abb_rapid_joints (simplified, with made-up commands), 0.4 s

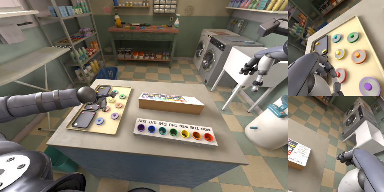R joints 93 45 -57 100 -112 101 -134, 567 -221 339, 0 0 -100, 100 0 0, 96, tips 15 -12 123, 21 106 124, 4 106 125, -13 107 122, -28 104 102. L joints 63 85 -77 127 42 -70 81, 454 400 67, 1 0 -100, -88 -48 -1, 4, tips 18 -33 106, 18 -59 108, 7 -45 63, -10 -43 56, -22 -42 51. Torso joints 655. Base. Head 20 42. Camera 128 29 553, 70 25 -67, 34 -94 0
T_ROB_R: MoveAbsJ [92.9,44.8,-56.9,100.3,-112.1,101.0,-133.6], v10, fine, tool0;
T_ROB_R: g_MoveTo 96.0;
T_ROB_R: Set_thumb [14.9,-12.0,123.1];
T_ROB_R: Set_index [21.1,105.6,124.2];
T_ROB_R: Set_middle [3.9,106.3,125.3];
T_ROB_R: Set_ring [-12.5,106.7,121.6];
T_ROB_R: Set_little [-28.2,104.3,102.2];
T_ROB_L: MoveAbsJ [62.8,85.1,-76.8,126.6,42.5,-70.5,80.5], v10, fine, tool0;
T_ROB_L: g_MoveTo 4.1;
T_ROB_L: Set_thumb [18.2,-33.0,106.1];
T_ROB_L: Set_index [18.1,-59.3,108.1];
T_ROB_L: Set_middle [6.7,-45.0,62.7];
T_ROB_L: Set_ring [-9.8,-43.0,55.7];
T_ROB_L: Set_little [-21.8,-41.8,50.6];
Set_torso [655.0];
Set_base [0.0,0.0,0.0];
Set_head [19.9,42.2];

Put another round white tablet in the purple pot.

T_ROB_R: MoveAbsJ [92.8,44.9,-56.9,100.4,-112.1,100.9,-133.6], v10, fine, tool0;
T_ROB_L: MoveAbsJ [66.3,69.8,-80.7,135.5,38.2,-91.2,97.2], v300, fine, tool0;
T_ROB_L: g_MoveTo 0.2;
T_ROB_L: Set_thumb [18.4,-36.4,104.7];
T_ROB_L: Set_index [18.7,-54.7,106.0];
T_ROB_L: Set_middle [6.7,-45.0,62.6];
T_ROB_L: Set_ring [-9.9,-43.3,55.6];
T_ROB_L: Set_little [-21.4,-41.8,50.5];
Set_base [0.1,0.0,0.0];
